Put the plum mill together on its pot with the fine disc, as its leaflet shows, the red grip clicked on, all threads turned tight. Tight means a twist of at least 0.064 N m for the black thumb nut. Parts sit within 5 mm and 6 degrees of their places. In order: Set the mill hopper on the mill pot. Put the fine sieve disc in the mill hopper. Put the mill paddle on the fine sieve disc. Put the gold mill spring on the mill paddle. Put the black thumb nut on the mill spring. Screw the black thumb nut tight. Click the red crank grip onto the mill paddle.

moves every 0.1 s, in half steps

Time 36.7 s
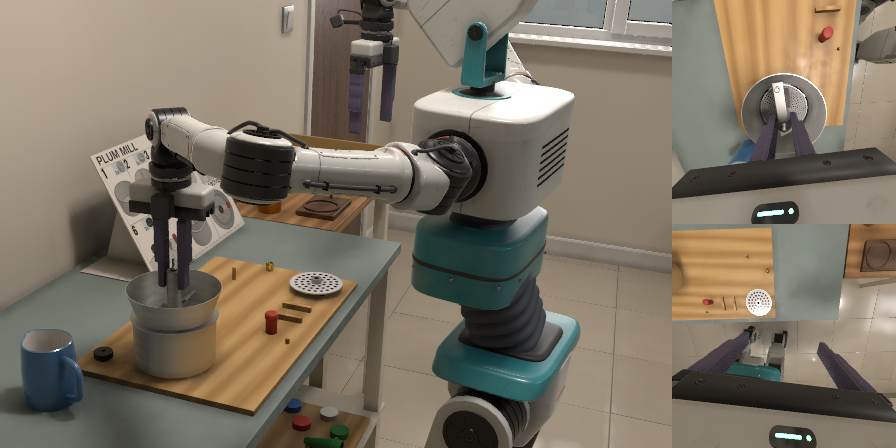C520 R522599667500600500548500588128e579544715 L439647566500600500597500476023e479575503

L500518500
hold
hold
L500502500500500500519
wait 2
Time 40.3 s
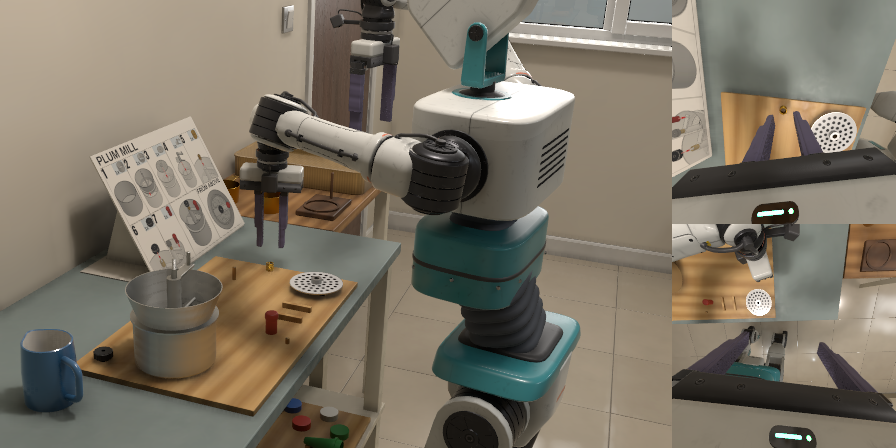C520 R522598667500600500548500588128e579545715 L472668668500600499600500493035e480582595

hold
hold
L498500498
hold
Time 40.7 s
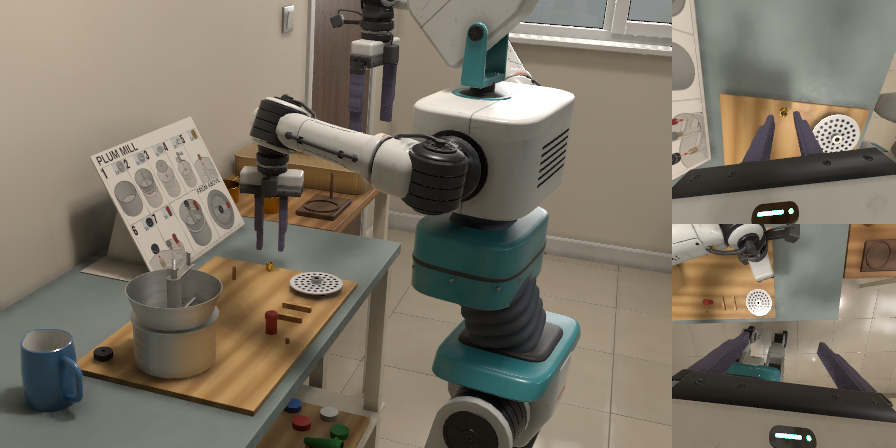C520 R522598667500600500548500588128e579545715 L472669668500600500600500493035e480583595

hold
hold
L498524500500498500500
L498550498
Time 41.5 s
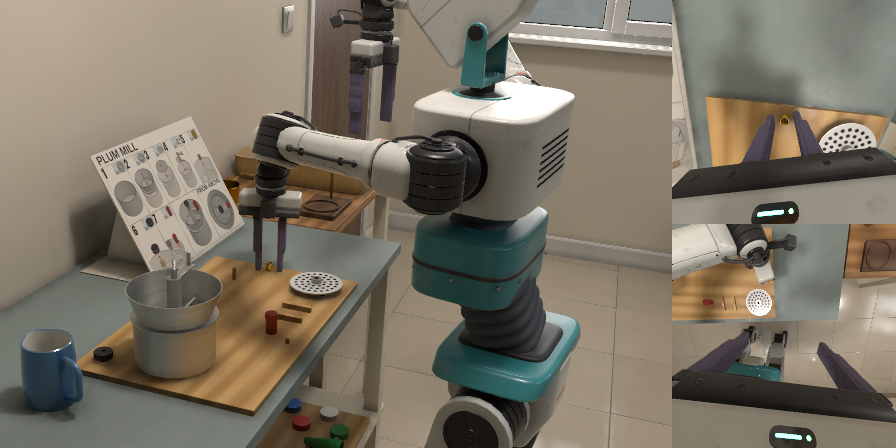C520 R522598667500600500548500588128e579545715 L471681668500600500600500494035e480590597

hold
hold
L500500500502500500465
hold
hold
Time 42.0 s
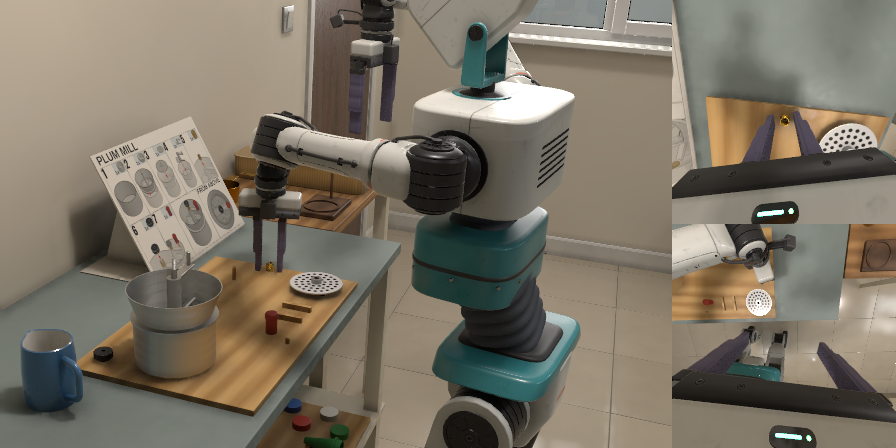C520 R522598667500600500548500588128e579545715 L471681668500600501600500494030e480590596

hold
hold
hold
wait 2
L498472500
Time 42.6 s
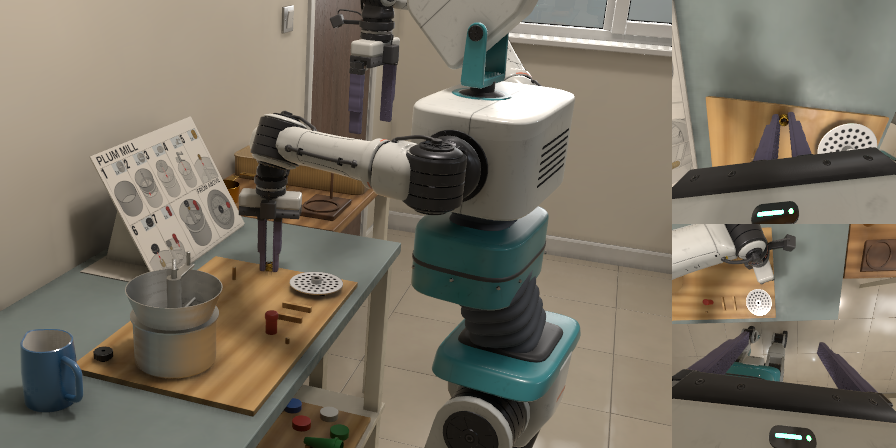C520 R522598667500600500548500588128e579545715 L471680667500600501600500494016e480590596

L498446498
L495432487500498500500
L490434467498496498500e481450470
L480434441498492498500e471440443
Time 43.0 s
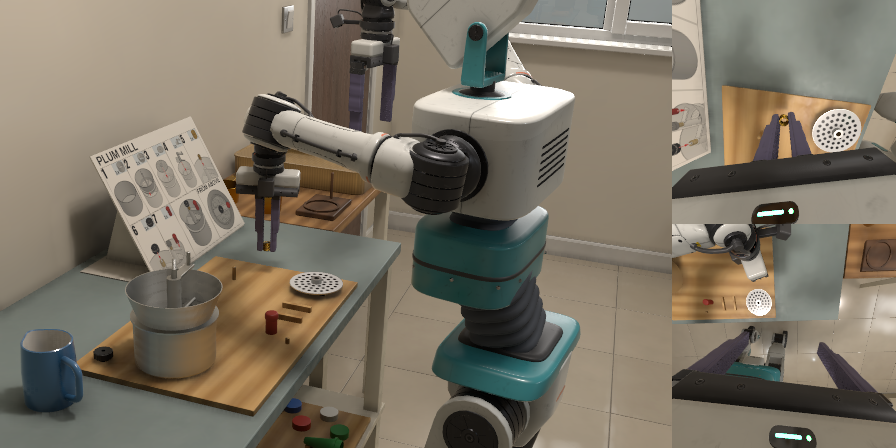C520 R522598667500600500548500588128e579544715 L469666663500600500600500496016e477581592

L473438418500490498500
L470442406500488498500
L470446404498486498500
L469452402498484498500
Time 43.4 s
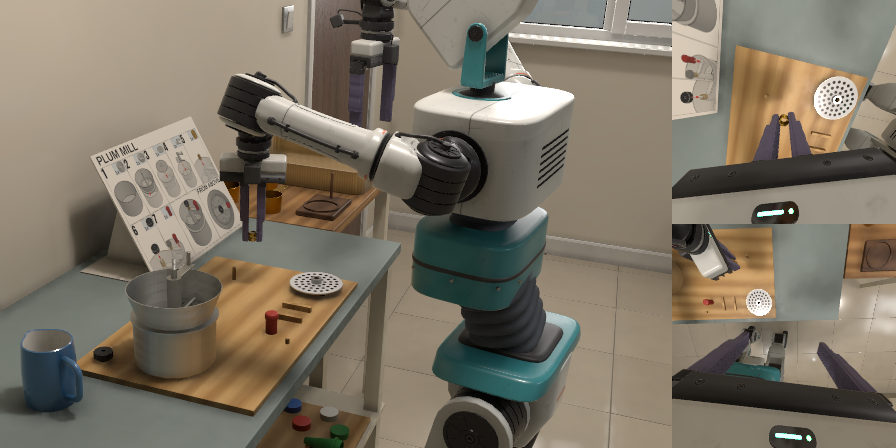C520 R522598667500600500548500588128e579545715 L463654643500600501600500506016e470569572

L467454401498484500500
L467454399498482500500
L466456397498482498500
L466460397500482498500
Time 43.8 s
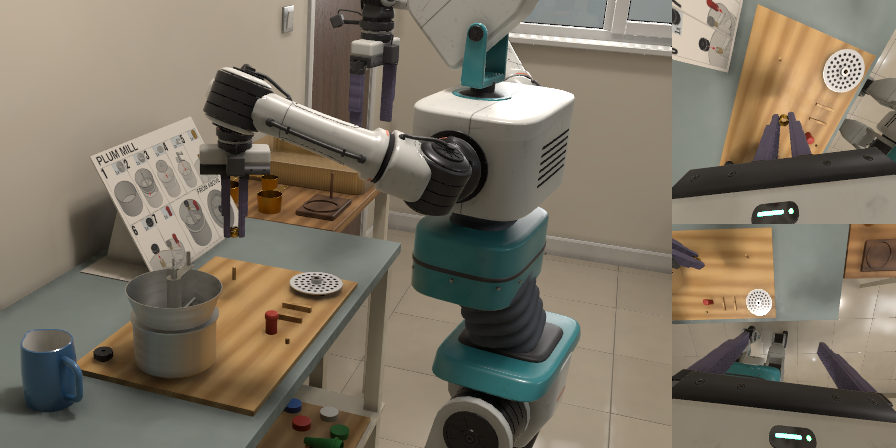C520 R522598667500600500548500588128e579545715 L456644621500600501598500519016e467563550

L466462397498482498500e511482403
L466462397498482500500e516486408
L466462397498484500500e520494409
L466464397498484498500e523502413
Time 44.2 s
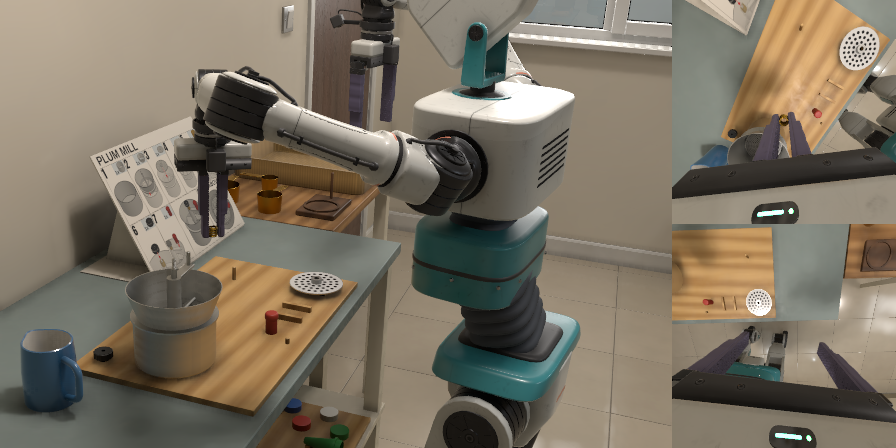C520 R522599667500600500548500588128e579545715 L449635598499600501595500531016e471561528

L466466397498484498500e526506418
L466470395498486500500e529512422
L466474395498486500500e531516427
L468482403498488500500e529516438
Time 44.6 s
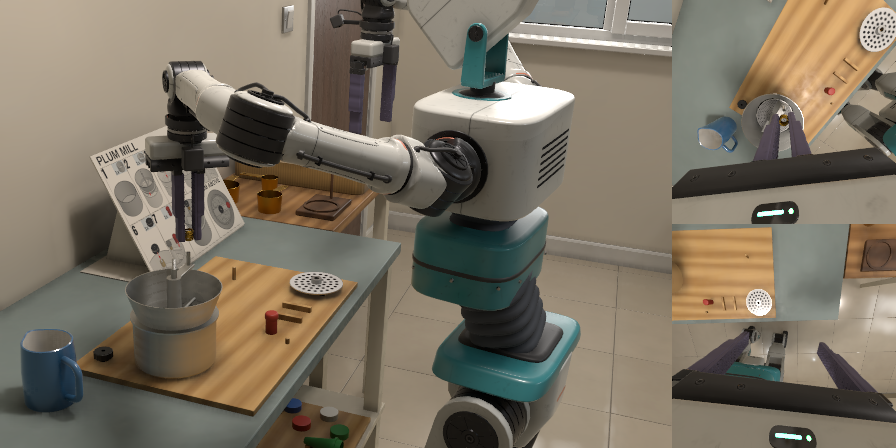C520 R522598667500600500548500588128e579545715 L442629576499600502591500541016e478564511

L471492418498492500500
L482512447
L490526476498498500500
L497520495498498500500
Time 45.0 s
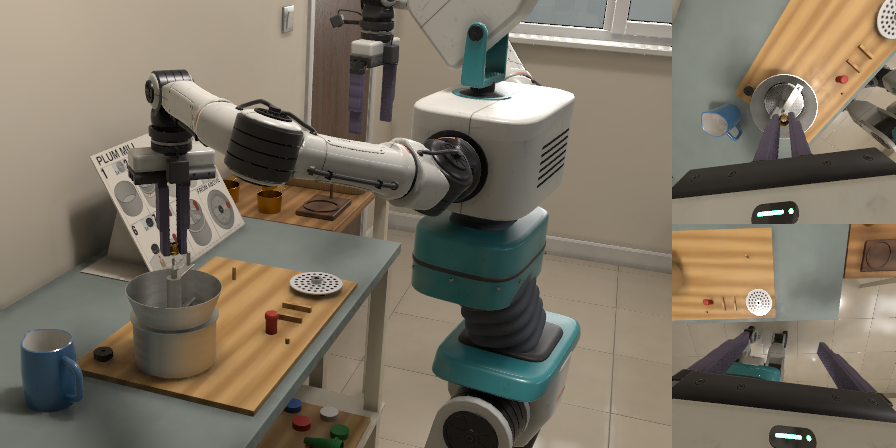C520 R522598667500600500548500588128e579545715 L439632566500600501590500544016e481568503

hold
L500500500
hold
hold
hold
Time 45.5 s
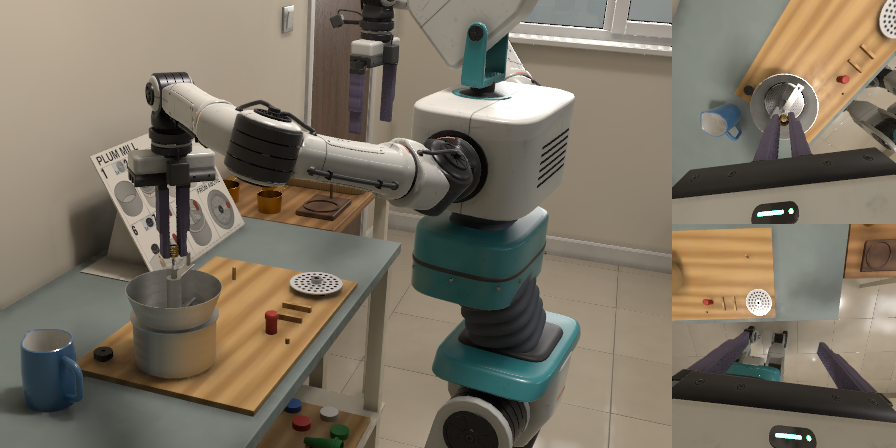C520 R522598667500600500548500588128e579545715 L439632566499600500590500544016e481568503

L498502500
L498506502
L498514502
L500518500
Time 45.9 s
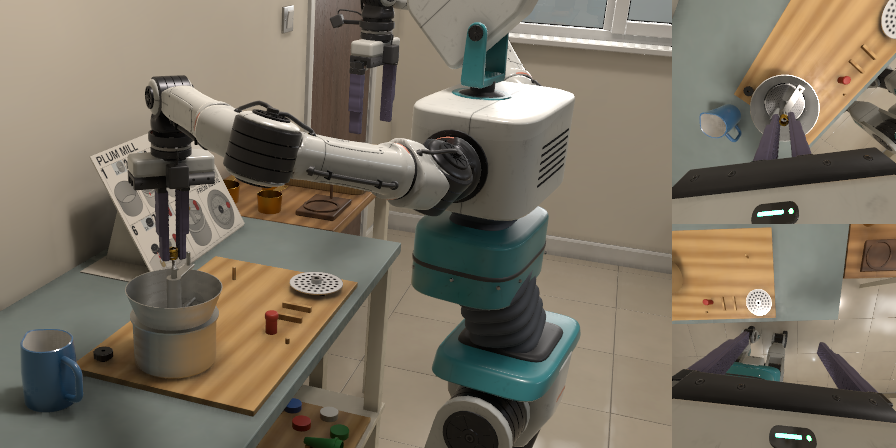C520 R522598667500600500548500588128e579545715 L439634567499600500590501544016e481568503

L502520498
L502522500
L500522500
L500520500
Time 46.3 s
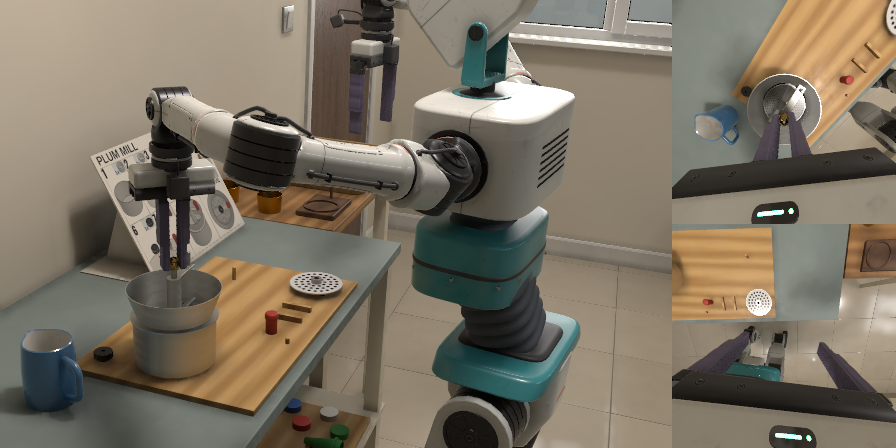C520 R522598667500600500548500588128e579545715 L439638566499600500590500544016e480570503

L498522500502500500500
L498520500
L500512500
L500504500
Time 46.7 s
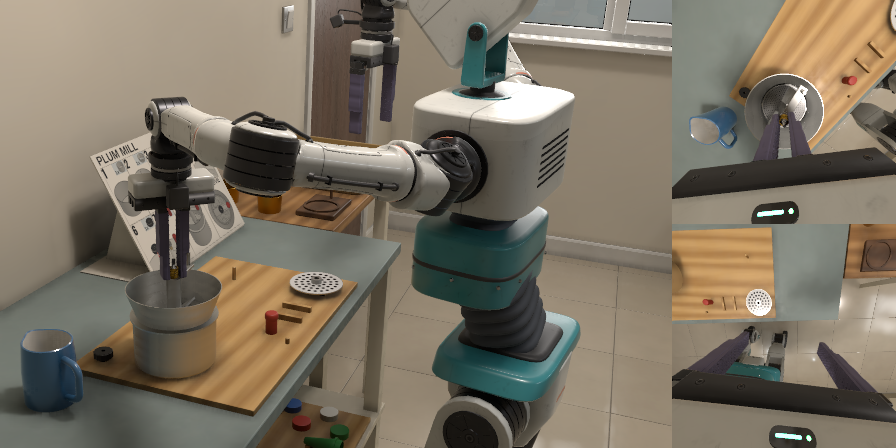C520 R522598667500600500548500588128e579545715 L439642566500600501590500544016e480571503

hold
hold
L500500500500500500517
hold
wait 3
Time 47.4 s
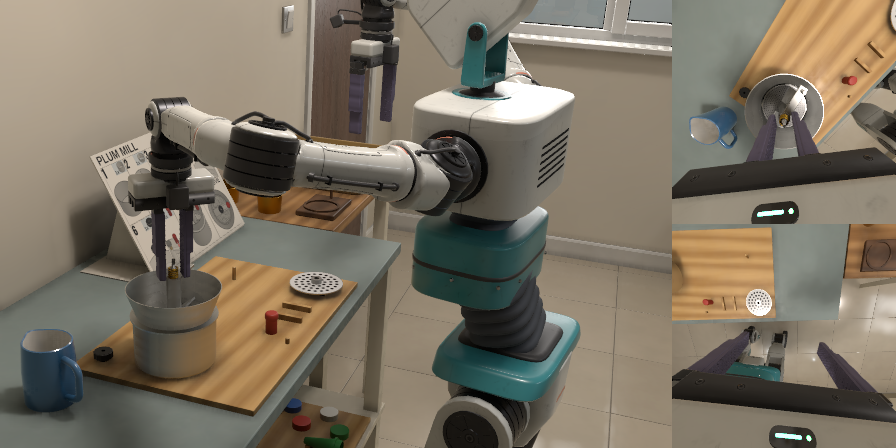C520 R522598667500600500548500588128e579545715 L439642566500600501590500544033e480571503

hold
hold
hold
L500476500
L498452500
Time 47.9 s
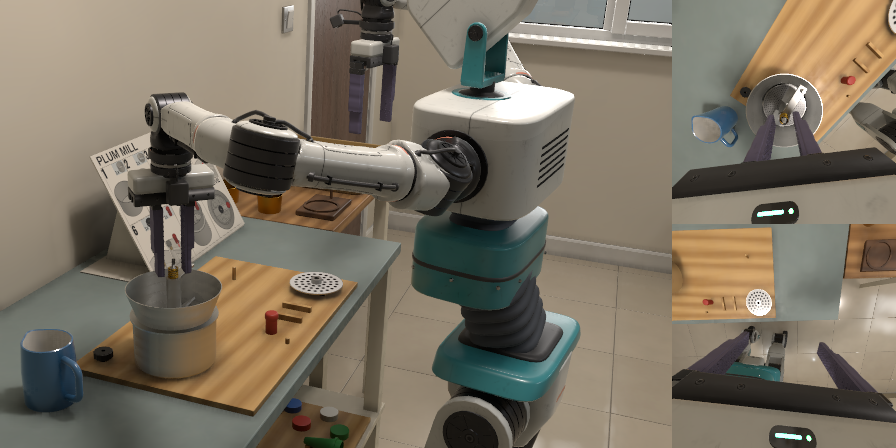C520 R522598667500600500548500588128e579545715 L439639566500600501590500544033e480571503

L490442500498494498500
L477448499498484498506
L446462496495468497500e484472538
L418480492493452495510e475470559
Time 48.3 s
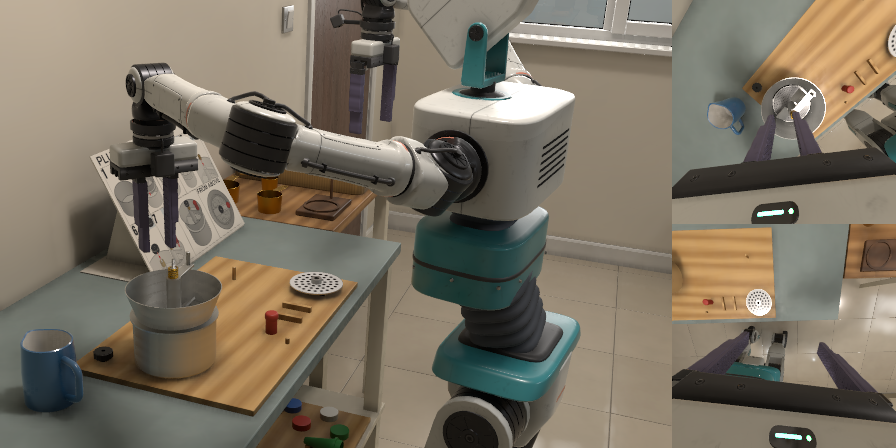C520 R522598667500600500548500588128e579545715 L431629565502600499580499559033e479566507

L410512494493436495500
L417546494494426493510
L433572493494422493500
L450588495494422493500
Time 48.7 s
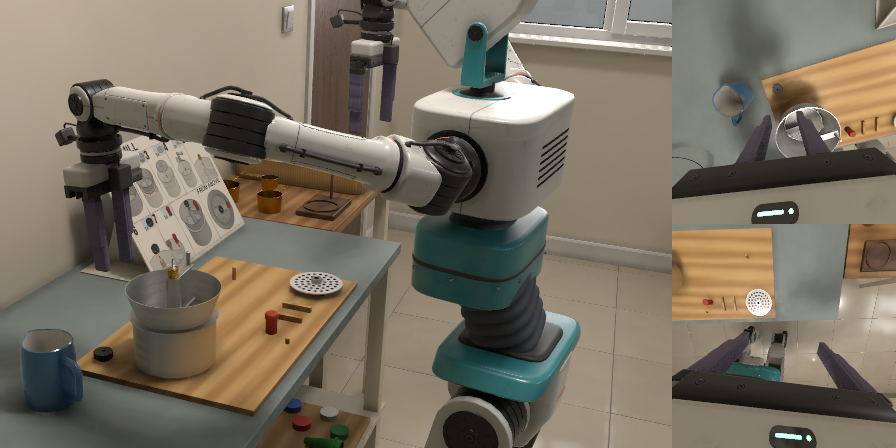C520 R522598667500600500548500588128e579544715 L414639564509600497538499593047e471567522

L467600497496422493500
L477604497496424493500
L485606497499432494500
L491600498501444496500
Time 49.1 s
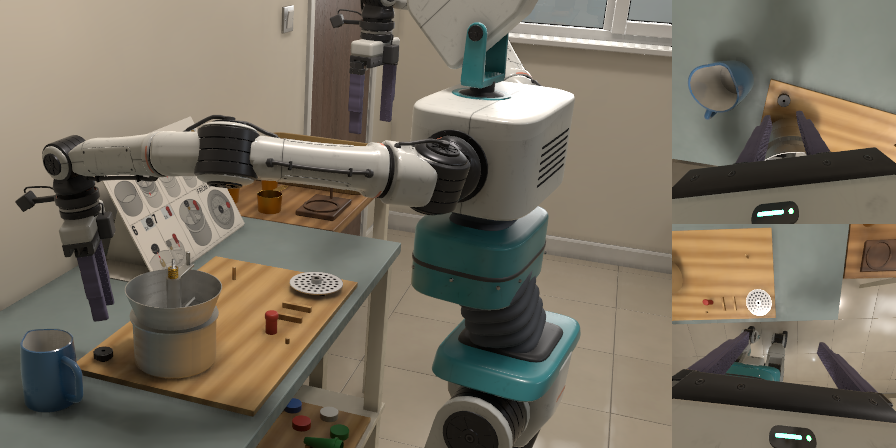C520 R522598667500600500548500588128e579545715 L410661564516599503485500599047e466578530

L496578499502464498500
L498554500500482498500
L500526500500492500500
L500508500
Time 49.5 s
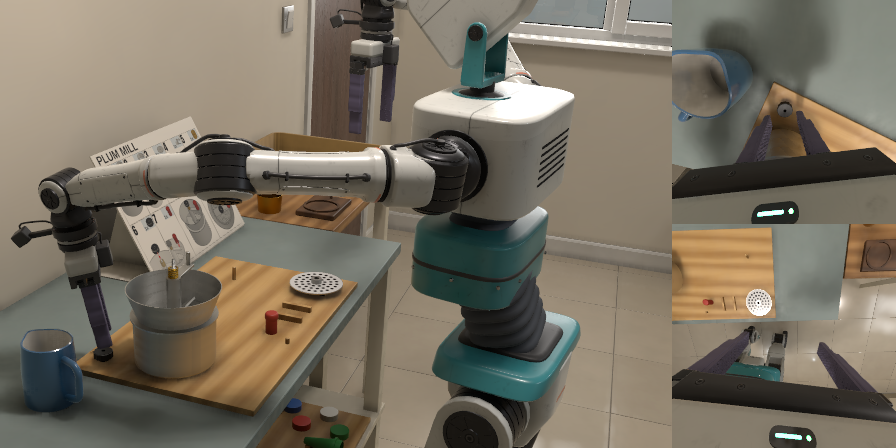C520 R522599667500600500548500588128e579545715 L410671564517598505471500596047e465585532

hold
hold
hold
L496518501
L493536504500502500500
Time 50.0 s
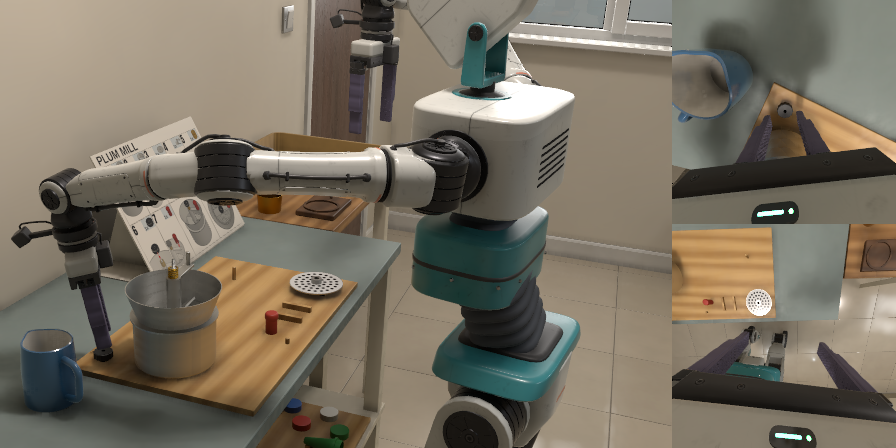C520 R522598667500600500548500588128e579545715 L409672564517598505472500596047e465586532

L495542503
L498536502
L500520500
L500506500
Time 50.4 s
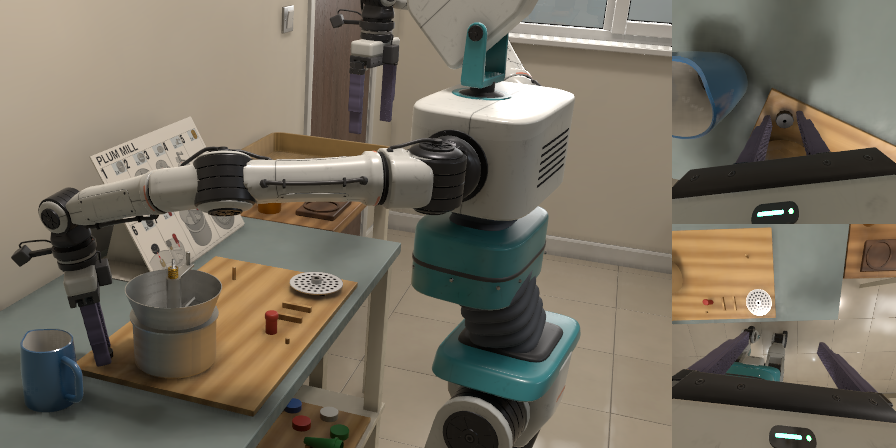C520 R522598667500600500548500588128e579545715 L409680564517598505473500596047e464590535

hold
hold
L500500500500500500460
L500500500500500500460
L500500500500500500460
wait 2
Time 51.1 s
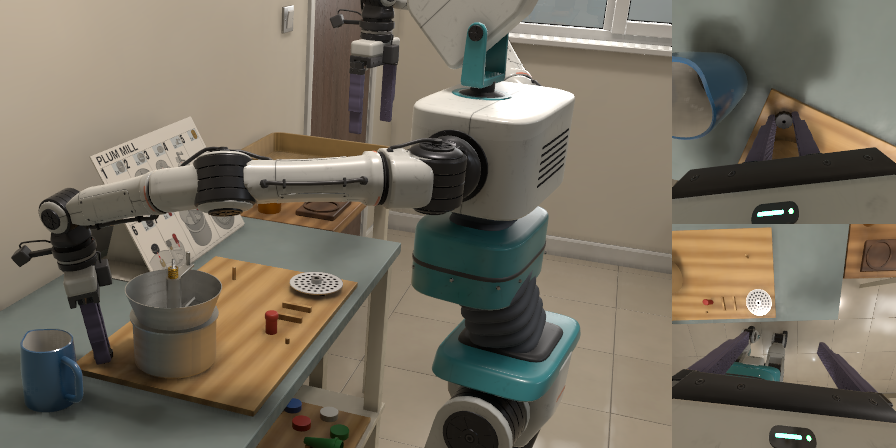C520 R522598667500600500548500588128e579545715 L409680564517598505473500596031e464590535

L500500500500500500469
hold
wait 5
L500472500
L500440500e502458491
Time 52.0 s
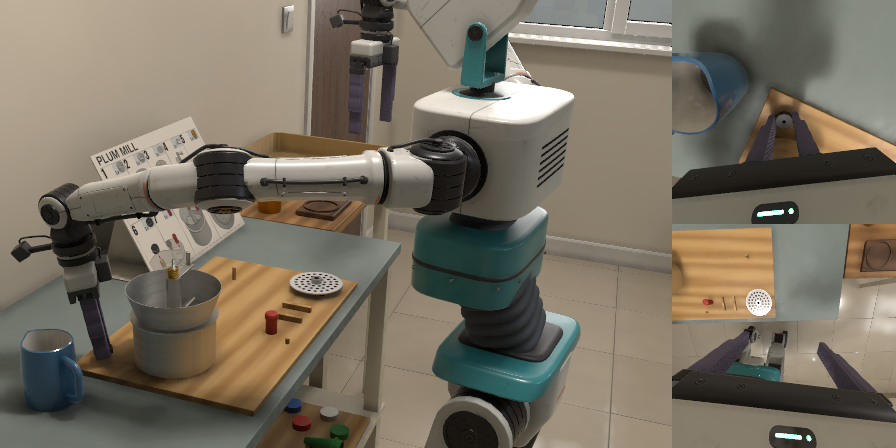C520 R522599667500600500548500588128e579545715 L409678564517598505473500596030e464589534

L502408500e505444485
L504392499
L506384501
L513382501500496498500
